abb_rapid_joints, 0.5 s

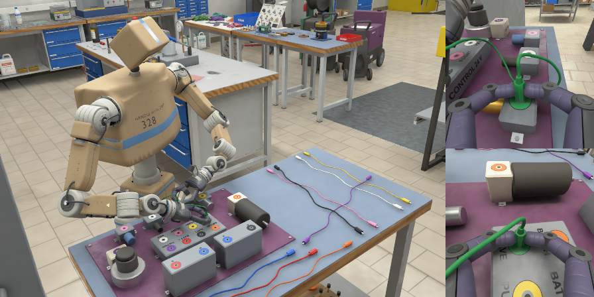R joints 1 37 0 109 -56 -10 127, 421 -223 53, 57 66 -49, 77 -64 2, 7, tips 0 -12 130, 0 12 131. L joints 48 -3 -73 63 -47 17 115, 268 -191 53, -32 -89 -32, -94 34 -1, 6, tips 0 12 128, 0 -11 130. Torso joints 491. Base. Camera 995 -1267 906, -39 81 -44, 91 41 -4
T_ROB_R: MoveAbsJ [1.2,37.3,-0.5,108.7,-56.1,-9.8,126.9], vmax, fine, tool0;
T_ROB_R: g_MoveTo 7.0;
T_ROB_R: Set_thumb [0.0,-11.8,129.5];
T_ROB_R: Set_index [0.0,11.8,130.8];
T_ROB_L: MoveAbsJ [48.2,-2.7,-72.9,63.4,-46.6,17.0,114.7], vmax, fine, tool0;
T_ROB_L: g_MoveTo 6.0;
T_ROB_L: Set_thumb [0.0,11.7,128.5];
T_ROB_L: Set_index [0.0,-10.9,129.9];
Set_torso [491.5];
Set_base [0.0,0.0,0.0];

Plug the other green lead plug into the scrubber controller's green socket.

T_ROB_R: MoveAbsJ [1.3,36.7,-1.2,106.7,-55.5,-9.6,125.0], vmax, fine, tool0;
T_ROB_R: g_MoveTo 0.0;
T_ROB_R: Set_thumb [0.0,11.8,110.3];
T_ROB_R: Set_index [0.0,-22.7,98.9];
T_ROB_L: MoveAbsJ [48.0,-3.5,-73.9,60.5,-46.3,18.3,113.4], vmax, fine, tool0;
T_ROB_L: g_MoveTo 0.0;
T_ROB_L: Set_thumb [0.0,-9.3,111.3];
T_ROB_L: Set_index [0.0,22.0,99.7];
Set_torso [490.5];
Set_base [0.0,-0.1,0.0];
